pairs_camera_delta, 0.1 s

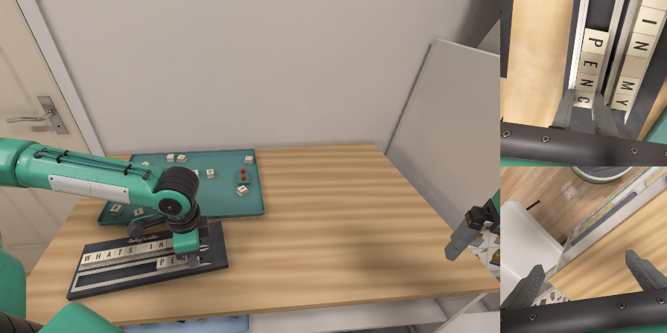R 361 143 347, 0 79 61, -91 -26 33, 110. L -134 209 574, 0 79 61, -22 -60 77, 25. Base. Head 25 38. Camera 556, 0 -79 -61

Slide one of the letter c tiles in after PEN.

R: position x=+0 y=+0 z=+0 rotation rx=+0.1 ry=+0.0 rz=+0.0 | L: position x=+0 y=+0 z=+0 grip=+10 | head pan=-0.1 tilt=+0.0
